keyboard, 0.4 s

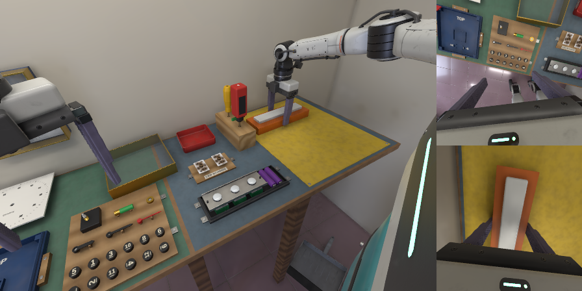R 215 450 737, 0 100 0, 44 0 -90, 87. L -243 230 177, 0 100 0, 67 0 75, 128. Base. Camera 474, -5 62 78, 100 9 0

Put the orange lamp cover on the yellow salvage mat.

R> z23
